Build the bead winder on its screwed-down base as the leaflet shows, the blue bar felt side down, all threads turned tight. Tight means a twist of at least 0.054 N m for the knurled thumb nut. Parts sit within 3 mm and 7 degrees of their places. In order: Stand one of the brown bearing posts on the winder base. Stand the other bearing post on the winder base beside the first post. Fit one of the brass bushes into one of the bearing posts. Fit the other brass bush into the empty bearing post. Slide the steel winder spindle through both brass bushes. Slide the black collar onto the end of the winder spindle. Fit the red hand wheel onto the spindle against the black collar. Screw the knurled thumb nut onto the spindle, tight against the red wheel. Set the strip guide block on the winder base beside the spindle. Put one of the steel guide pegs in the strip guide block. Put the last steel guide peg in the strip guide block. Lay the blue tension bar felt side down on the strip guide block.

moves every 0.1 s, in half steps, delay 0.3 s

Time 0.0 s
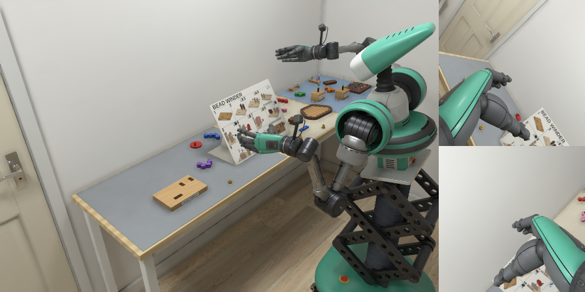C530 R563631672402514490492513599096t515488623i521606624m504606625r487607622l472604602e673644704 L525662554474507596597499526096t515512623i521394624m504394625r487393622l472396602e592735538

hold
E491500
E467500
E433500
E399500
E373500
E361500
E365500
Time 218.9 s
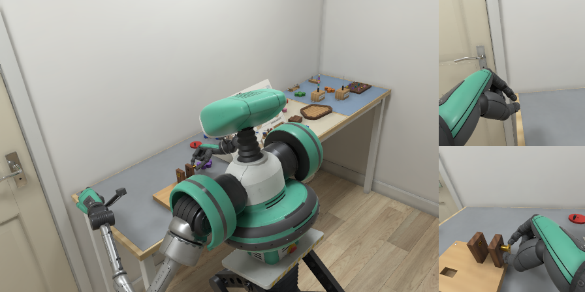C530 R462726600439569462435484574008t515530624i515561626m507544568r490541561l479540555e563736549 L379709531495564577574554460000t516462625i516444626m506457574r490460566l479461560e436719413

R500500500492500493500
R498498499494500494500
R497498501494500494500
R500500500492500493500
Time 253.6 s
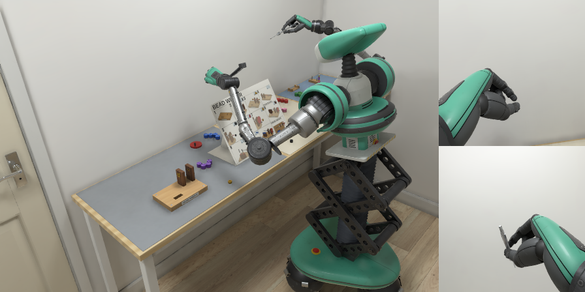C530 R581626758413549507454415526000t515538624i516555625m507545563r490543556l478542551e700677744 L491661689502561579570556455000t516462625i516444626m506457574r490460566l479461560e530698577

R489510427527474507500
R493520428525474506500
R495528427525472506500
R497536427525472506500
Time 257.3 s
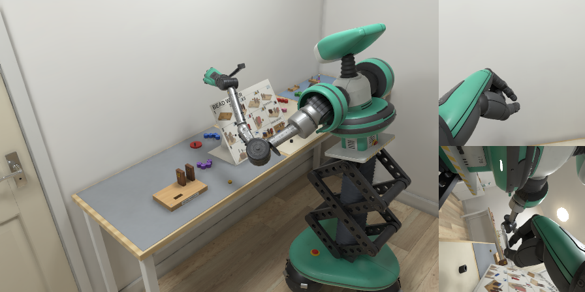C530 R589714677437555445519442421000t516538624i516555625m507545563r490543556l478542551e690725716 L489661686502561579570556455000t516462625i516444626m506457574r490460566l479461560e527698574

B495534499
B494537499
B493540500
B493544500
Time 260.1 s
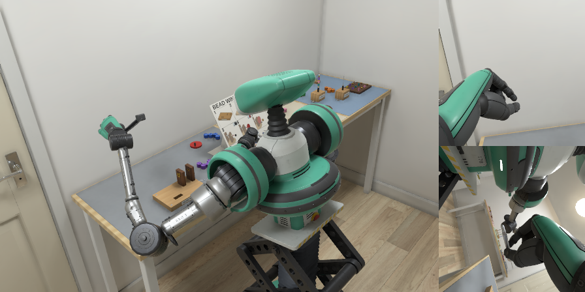C530 R497714561437555445518442421000t516538624i516555625m507545563r490543556l478542551e599725599 L398661571503561579570556454000t516462625i516444626m506457574r490460566l479461560e436698458

B494538499
B495535500
B495532500
B496528500
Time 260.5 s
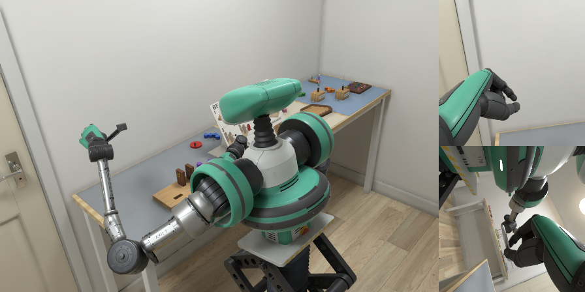C530 R486714545437555445518442421000t516538624i516555625m507545563r490543556l478542551e587725584 L386661555503561579570556454000t516462625i516444626m506457574r490460566l479461560e424698443

B496524500
B497520500
B497516500
B498511500
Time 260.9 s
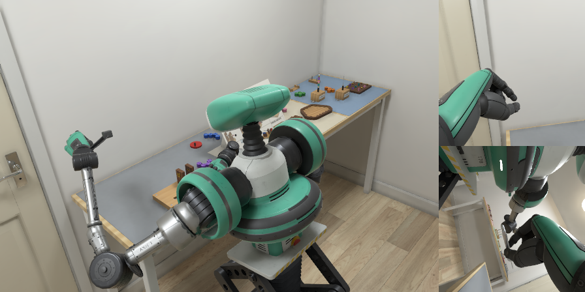C530 R477714535437555445518442421000t516538624i516555625m507545563r490543556l478542551e579725573 L378661545503561579570556454000t516462625i516444626m506457574r490460566l479461560e416698432

B499507500
hold
hold
hold
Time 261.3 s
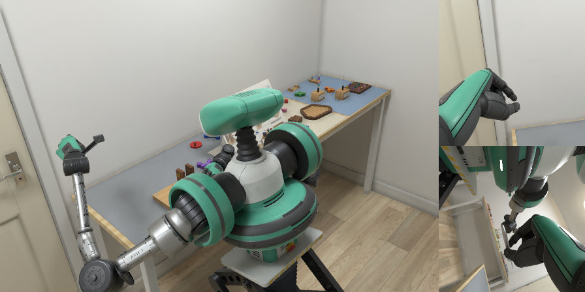C530 R473714529437555445518442421000t516538624i516555625m507545563r490543556l478542551e574725568 L373661539503561579570556454000t516462625i516444626m506457574r490460566l479461560e411698427

hold
hold
R485504514501510496500 Lt500502500i500499500
R467510529500522494500 Lt500507500i499493500
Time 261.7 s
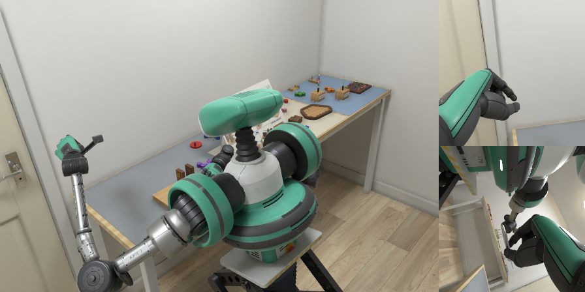C530 R473714529437555445518442421000t516538624i516555625m507545563r490543556l478542551e574725567 L373661539503561579569556454000t516462625i516444626m506457574r490460566l479461560e411698426

R455514542499532491500 Lt500513500i499488500
R451516547499536489500 Lt500514500i499486500
R448514550501536490500
R446514550501536490500
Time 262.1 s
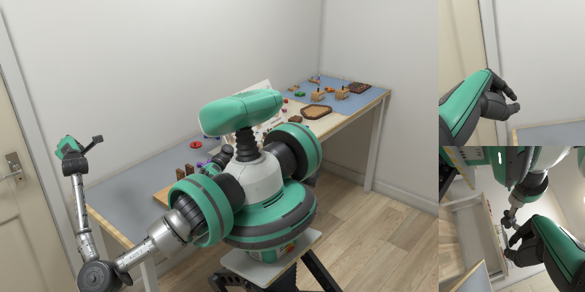C530 R469715532434557450511442419000t516538624i516555625m507545563r490543556l478542551e574725567 L373661539503561579569556454000t515464625i516442626m506457574r490460566l479461560e411698426

R447516548501538490500
R447516548501538490500
R446512550499538489500
R443508551499538491500e480494515
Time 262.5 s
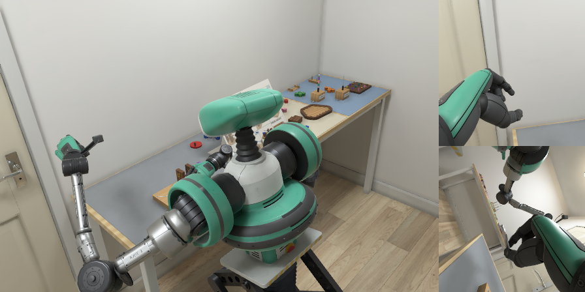C530 R458719543429562467487442420000t516538624i516555625m507545563r490543556l478542551e572725568 L373661539503561579569556454019t515477625i515429626m506457574r490460566l479461560e411698426

R442504555499538497500
R443496557499538502500
R445484560499538508500
R447472560499536516500
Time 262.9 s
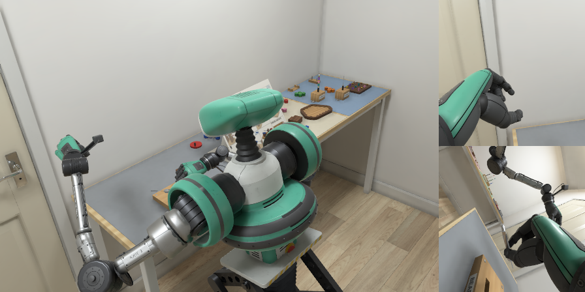C530 R447722554428568487461444427000t516538624i516555625m507545563r490543556l478542551e569724570 L373661539503561579569556454020t515478625i515428626m506457574r490460566l479461560e411698426

R451464560497532522500
R456458557498528527500
R460452552499524529500
R462446544500518534500
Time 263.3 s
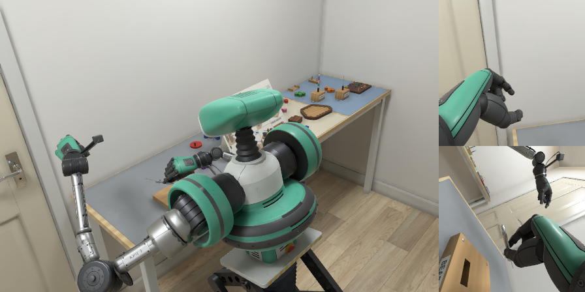C530 R435720567423564506446441439000t516538624i516555625m507545563r490543556l478542551e563725570 L373661539503561579569556454020t515478625i515428626m506457574r490460566l479461560e411698426

R470444528501508534500
R477446513503498535500 L502502501
R489450496506486532500 L515512505493506496500
R497458482508478528500 L529524509487512489500
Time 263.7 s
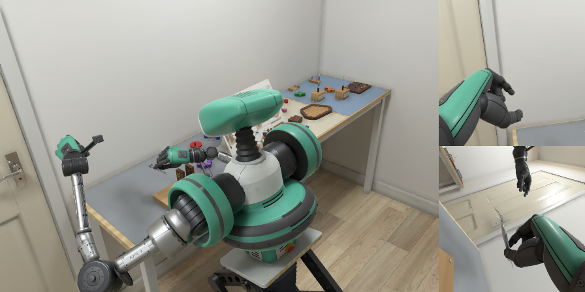C530 R425710578414548518450430449000t516538624i516555625m507545563r490543556l478542551e556728567 L373661539503561579569556454020t515478625i515428626m506457574r490460566l479461560e411698426

R505464472509472524500 L540534513482518486500
R508472469508468520500 L546542515478520482500
R514484469511466512500 L549546516476522482500
R521496469511464504500 L549546518476522482500
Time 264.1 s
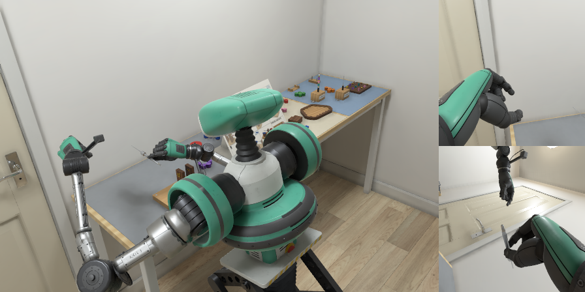C530 R422699577404527511472423443000t516538624i516555625m507545563r490543556l478542551e548732561 L376664540508564576569551449020t515478625i515428626m506457574r490460566l479461560e410697427

R528508473512464496500 L549546518476522482500
R531518476513464492500 L549544518476522482500
R533526477513466485500 L551544519476522482500
R533532477514468483500 L549546518476520482500
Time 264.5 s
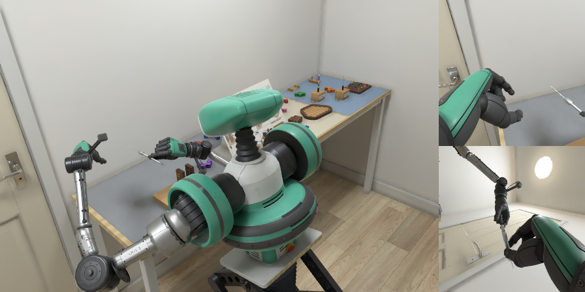C530 R425695570402517489494425434000t516538624i516555625m507545563r490543556l478542551e543731560 L386674543527573562566533432020t515478625i515428626m506457574r490460566l479461560e409696430

R532534479514470482500 L549548518476520482500
R532534479514470482500 L549548518476522482500
R532534479513468479500e502474532 L551548519476522482500
R532534479513468479500 L550548521476520482500
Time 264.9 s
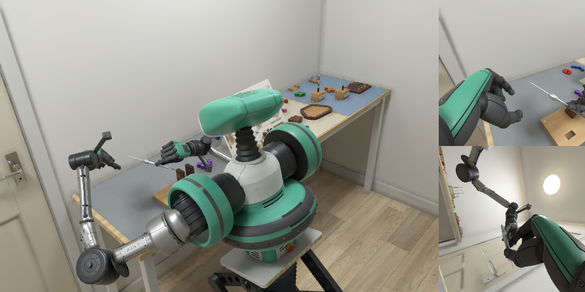C530 R432700564409528469504431427000t516538624i516555625m507545563r490543556l478542551e544728566 L397684546545577544557512419020t515478625i515428626m506457574r490460566l479461560e407697437

R533534481514470482500 L550546521478520482500
R532532481514472483500 L549548518478522482500
R524524485511476487500 L549546516478522484500
R516516489508484490500 L547546517478520484500
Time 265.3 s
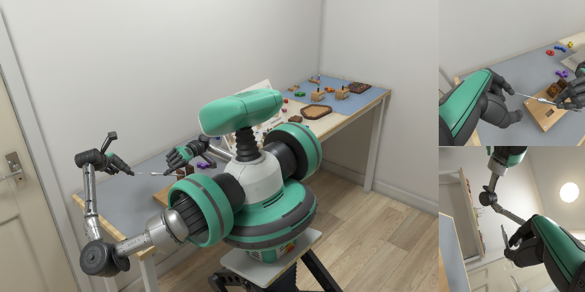C530 R439708560423543453512438423000t516538624i516555625m507545563r490543556l478542551e544723572 L408694549561576523545491411020t515478625i515428626m506457574r490460566l479461560e407699446

R508508494504492495500 L537536514481514487500
L527526509488510492500
L513512504495506496500
L506502502499502497500
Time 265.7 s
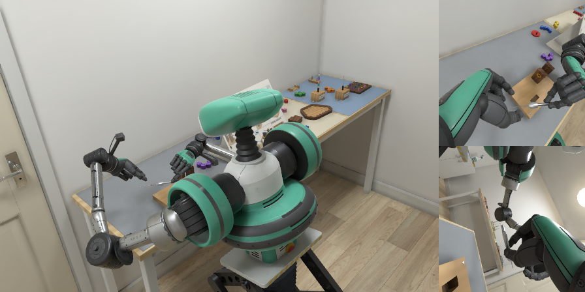C530 R445714556436554446519442421000t516538624i516555625m507545563r490543556l478542551e543721575 L418703552572570501528473408020t515478625i515428626m506457574r490460566l479461560e408701455

L500498500
hold
L503500499
L520508498501504498500
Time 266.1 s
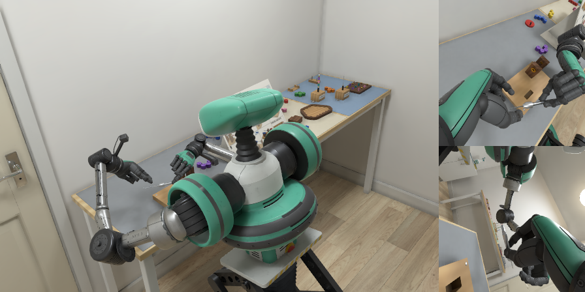C530 R445714556437555445519442420000t516538624i516555625m507545563r490543556l478542551e543720575 L422707553575566494522466409020t515478625i515428626m506457574r490460566l479461560e409702459

L536516499501506498500
L544520500501506498500
L539522498501504498500
L530520497
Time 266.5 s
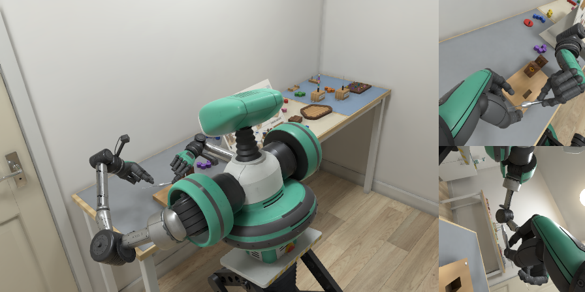C530 R445714556437555445519442420000t516538624i516555625m507545563r490543556l478542551e543720575 L424708553575566493521466408020t515478625i515428626m506457574r490460566l479461560e409702459

L520516496
L511508497
L504502499
hold
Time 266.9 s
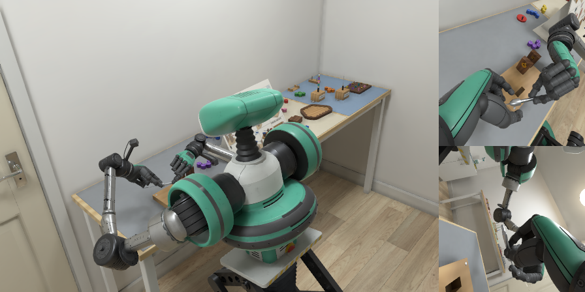C530 R445714556437555445519442421000t516538624i516555625m507545563r490543556l478542551e543720575 L432712553576565491518466408020t515478625i515428626m506457574r490460566l479461560e411706458

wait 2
L500500500t500495500i500504500
Lt500493500i500506500
Lt500493500i500506500
L500500500t500494500i500507500
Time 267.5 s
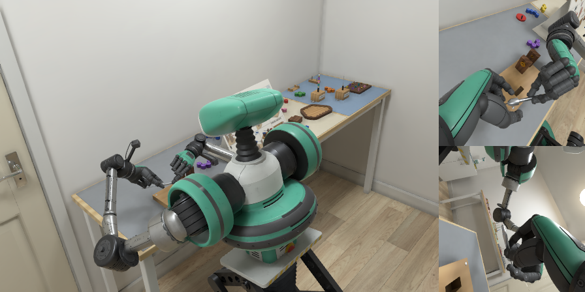C530 R445714556437555445519442420000t516538624i516555625m507545563r490543556l478542551e543720575 L432713553576565491518466408020t515478625i515428626m506457574r490460566l479461560e411706457

Lt499495500i500506500
Lt499495500i500507500
Lt500495500i501507500
Lt500498499i500504499
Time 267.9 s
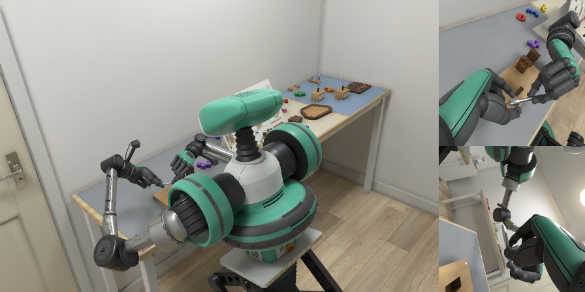C530 R445714556437555445519442420000t516538624i516555625m507545563r490543556l478542551e543720575 L432713553576565491518466408008t515470625i515436626m506457574r490460566l479461560e411706457

Lt501493497i501507497m500500499r500500499l500500499
Lt501487495i502513495m500500497r500500497l500500497
Lt502483494i503516494
Lm500500497r500500497
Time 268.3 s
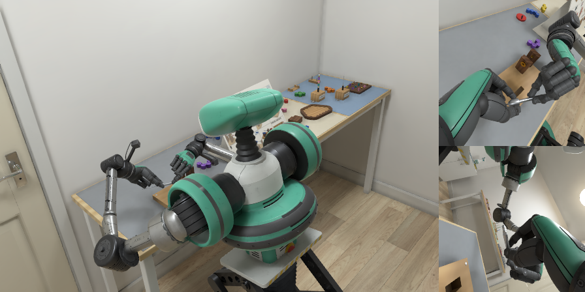C530 R445714556437555445519442421000t516538624i516555625m507545563r490543556l478542551e543720575 L432713553576565491518466408004t515468625i515440626m506457574r490460566l479461560e411706457

Lm500500497r500500497l501499498
Lm500500497l501499498
Lm500500497r500500497l500499498
Rt501515494i503486494
Rt500505498i501495498 Lm500500497r500500497l500500498
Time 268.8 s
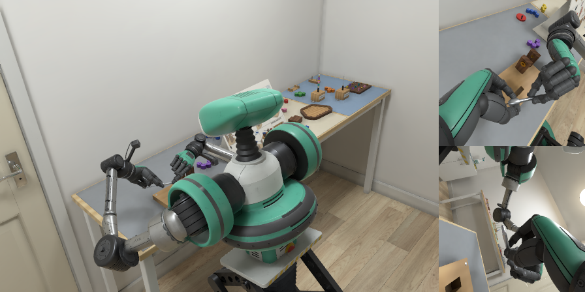C530 R445714556437555445519442421000t515538624i516555625m507545563r490543556l478542551e543720575 L432713553576565491518466408002t515466624i516441625m506456570r490460562l479460556e411707457

Rt500499500i499500500
Ri499501500 Lm500500497r499499498l500499498
Rt500498500i499502500
Rt500498500i500502500
Rt500494500i499506500m500500502r500499501l500499501 Lm500499498r500499499l500499499
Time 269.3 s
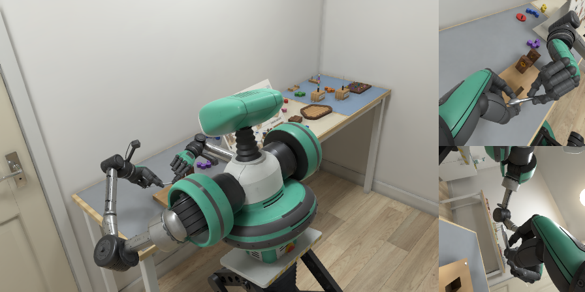C530 R445714556437555445519442420000t515537624i517556626m507545563r490543556l478542551e543720575 L432713553576565491518466408003t515466624i516441625m507456566r491460558l479460553e411707457

Rt500491500i499510500m500500504r500499502
Rm500499504r500498506l501498505
Rm500499507r500499504l501499503 Lr500499499l500500499
R501500498t500498500m500500504r500499507l501498506
Rm500501504r500499505
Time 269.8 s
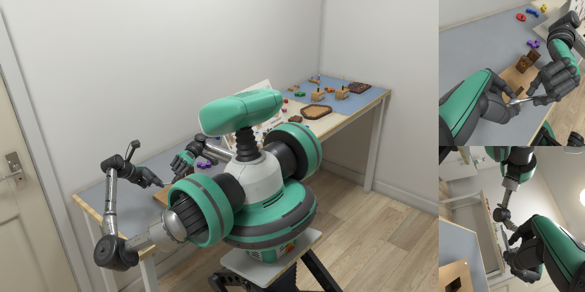C530 R445714556437555445519442421008t515531624i516562626m507545565r490542557l478541551e543720575 L432713553576565491518466408003t515466624i516441625m507456563r490458557l478458552e411706457

Rm500500502l500499504
Rm500500502
Rm500500502r500500501
hold
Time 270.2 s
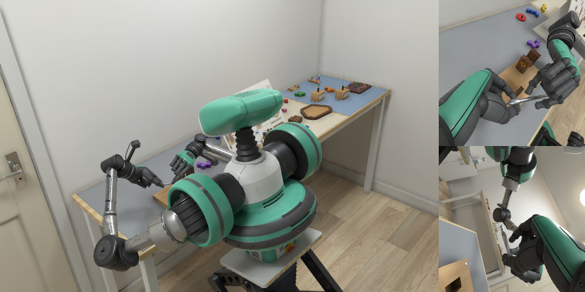C530 R445714556437555445519442420015t515527624i515568626m507544571r490541564l479539557e543720575 L432713553576565491518466408003t515466624i516441625m507455563r490458556l478458551e411706457

Rm499500502
R503496503 L498500499
R518484514 L491504501498492499500
R535466528t500502500i500496500 L482510503498482499500
R544442540497502497500t500504500i500494500 L475516505498474499500
R545430542494504494500t500504500i500494500 L471520505500468500500
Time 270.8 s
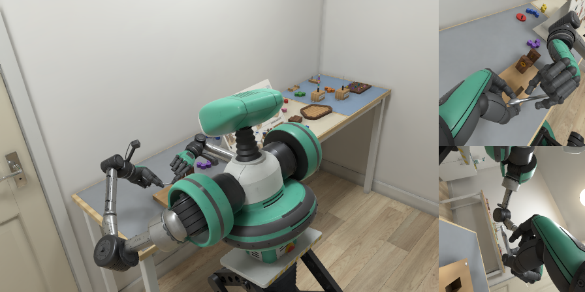C530 R446714556437555445519442421015t515526624i515568626m506544574r490540566l478539559e543720575 L432713553576565491518466408003t515466624i516441625m507455563r490457556l478458551e411706457

R532448538487510487500t500504500i500495500e529484520 L469524505501466498500
R518478529481518481500t500504500e533494509 L469524505499466497500
R509496524476522477500t500504499i501494498m500500499e534502500 L469522505498466499500
R509498524476522477500t500501500i500500499m500499500 L468520506498466499500
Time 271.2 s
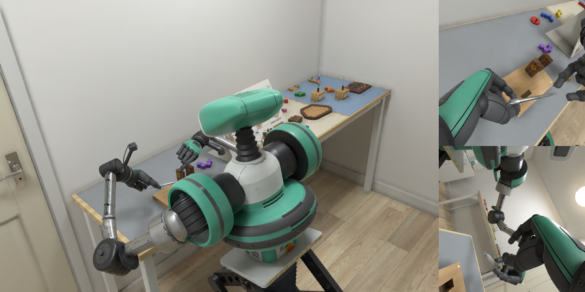C530 R453704564437555445516440421009t515529624i515563626m506544574r490540566l478539559e548718579 L428716554576565503533465412003t515466624i516441625m507455563r490457556l478458551e412707453

R509502524476522477500i500501500 L471522505498466499500
R508502521475522479500 L477520507498470499500
R508502521475522479500 L495514515500480500500
R507504523476522477500t500501500 L513506523500490500500
